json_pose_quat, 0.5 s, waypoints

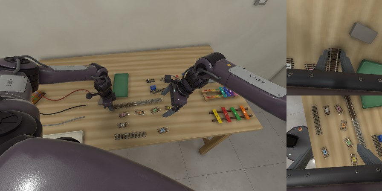R 493 105 190, -19 42 -89, 91 42 0, 110. L 438 410 19, 0 0 -100, 79 61 0, 29. Camera 122 35 773, 52 26 -82, 44 -90 0
{"right": {"position": [0.493, 0.105, 0.190], "rotation": [0.200, -0.522, -0.819, -0.129], "gripper": 0.110}, "left": {"position": [0.438, 0.410, 0.019], "rotation": [0.001, 0.442, 0.897, -0.002], "gripper": 0.029}}

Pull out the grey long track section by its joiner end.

{"right": {"position": [0.492, 0.106, 0.153], "rotation": [0.201, -0.522, -0.819, -0.129], "gripper": 0.054}, "left": {"position": [0.398, 0.400, 0.090], "rotation": [0.001, 0.491, 0.871, -0.001], "gripper": 0.000}}
